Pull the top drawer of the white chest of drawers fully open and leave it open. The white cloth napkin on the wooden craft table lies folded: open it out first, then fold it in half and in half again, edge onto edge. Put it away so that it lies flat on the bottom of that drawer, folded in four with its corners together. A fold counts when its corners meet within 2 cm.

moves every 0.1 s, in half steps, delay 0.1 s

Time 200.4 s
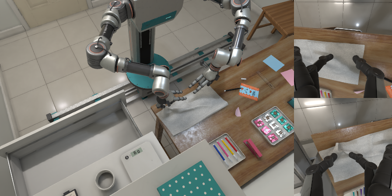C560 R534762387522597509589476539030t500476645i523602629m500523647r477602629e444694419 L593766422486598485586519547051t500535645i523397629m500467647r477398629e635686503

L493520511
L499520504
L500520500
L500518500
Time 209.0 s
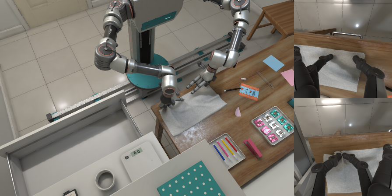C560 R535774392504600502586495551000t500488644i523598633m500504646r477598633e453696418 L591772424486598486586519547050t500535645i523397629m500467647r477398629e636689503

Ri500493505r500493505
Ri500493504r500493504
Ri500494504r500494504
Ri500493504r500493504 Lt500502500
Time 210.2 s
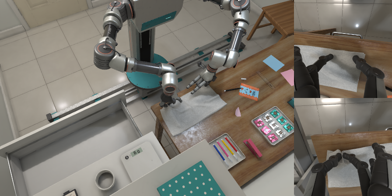C560 R535768391505600500586496551000t500489644i523580644m500505646r477579645e453693418 L591772424486598486586519547050t500535645i523397629m500467647r477398629e636689503

R505474497490500498500r500499500
R503488497
R502498499498500500500i500499500r500499500
hold
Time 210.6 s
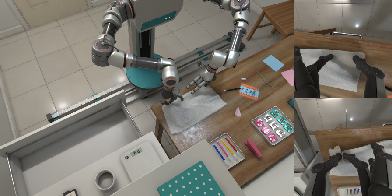C560 R536762390507599493586498551000t500489644i523578645m500505646r477578645e451689419 L591772424486598486586519547050t500535645i523397629m500467647r477398629e636689503

hold
hold
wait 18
R500510500504512501500 Lt500501500
R502518499507522504500
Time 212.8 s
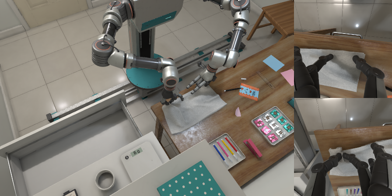C560 R537762391507599492586498551000t500489644i523577645m500505646r477577645e451689419 L591772424486598486586519547050t500535645i523397629m500467647r477398629e636689503

R510518500509516504500
R518516500510504500500
R523516499509500498500
R525518500509500496500 Lt500502500
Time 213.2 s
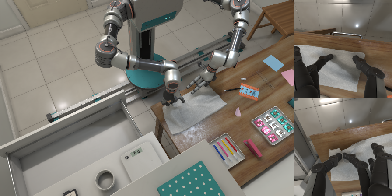C560 R539766391504600498591497541000t500489644i523577645m500505646r477577645e456691418 L591772424486598486586519547050t500535645i523397629m500467647r477398629e636689503

R525520500508500492500
R521522499507500489500
R517522498505500487500
R513520499505500487500
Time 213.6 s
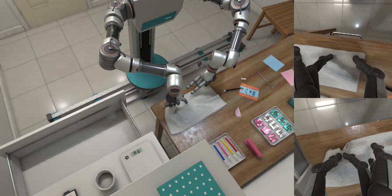C560 R544770391509599505591489541000t500489644i523577645m500505646r477577645e459695417 L591772424486598486586519547050t500535644i523397629m500467647r477398629e636689503

R506518499505500489500
R500514498502500492500
R499508498501500496500 Lt500501501
hold
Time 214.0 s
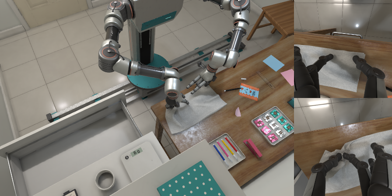C560 R546773391517598508589481540000t500489644i523577645m500505646r477577645e457699417 L591772424486598486586519547050t500535644i523397629m500467647r477398629e636689503

hold
hold
R502504500t500530481i500503499m500456462r500503499
Rt500514492i500511494m500477483r500512494
R502502500t500494500i500520488m500506498r500518489
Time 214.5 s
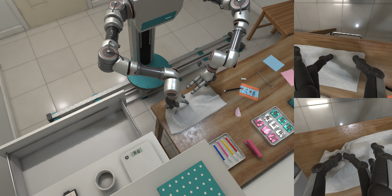C560 R546773391518598508589480540000t500489644i523579645m500505646r477579645e457699417 L591772424486598486586519547050t500535645i523397629m500467647r477398629e636689503

R502500500t500486501m500518500r500520487
Rt500484502i500513491m500520501
R502498500t500484502i500508494m500517502r500509493
R500498500t500487502i500506495m500507501r500505496
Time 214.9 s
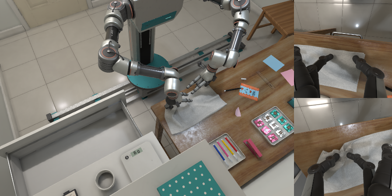C560 R546773391518598508589480540022t500480644i523597633m500520646r477599632e457699417 L591772424486598486586519547050t500534645i523397629m500467647r477398629e636689503

R498500500t500489501m500501500
R492502498t500492501m500499500e496490501
R484502498t500504499i500500501m500491497r500499501e487494501
R480502497t500516496i500496504m500478492r500496503e481500502
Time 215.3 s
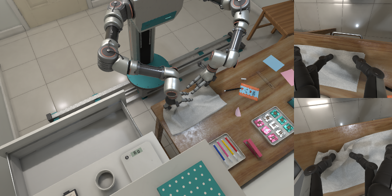C560 R545772391518598508589481540035t500471645i523602629m500524647r477603629e457698417 L591772424486598486586519547050t500534645i523397629m500467647r477398629e636689503

R479504495t500528490i500494505m500465483r500494505 Lt500502500
R479502493t500528488i500492506m500466481r500493505
R481500495t500518493i500493506m500483492r500494505
R481500495t500510498i500493505m500492499r500494505
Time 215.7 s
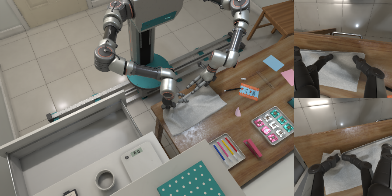C560 R540773390518598508589480540000t500486641i523596635m500503639r477597634e453698417 L591772424486598486586519547050t500535645i523397629m500467647r477398629e636689503

R481500495t500505500i500493504m500499502r500493505
R481500495t500502501i500493504m500500502 Lt500503501
R481500495i500493504m500501502r500495504
Rt500499501i500493504m500501501r500495503 Lt500504501
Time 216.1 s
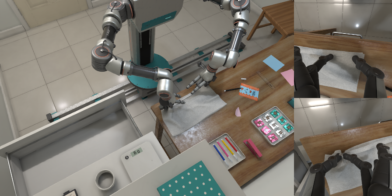C560 R536773389518598508589480540001t500488642i523588640m500507643r477589640e449698418 L591772424486598486586519547049t500534645i523397629m500467647r477398629e636689503

R496500499t500499501i500496502m500501501r500497502
Ri500501499m500501501r500501499 Lt500504501
Rt500498501i500506497m500502501r500504497
Ri500509495r500505496 Lt500504501
Rt500499501i500509495m500502501r500506496
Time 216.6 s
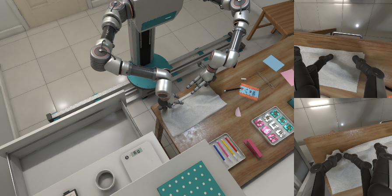C560 R535773389518598508589480540004t500487643i523585641m500509645r477588640e447698418 L591772424486598486586519547050t500534645i523397629m500467647r477398629e636689503

Rt500495501i500513491m500506501r500513490
Rt500490501i500511491m500512501r500511492
Rt500489501i500508493m500512501r500509493
hold
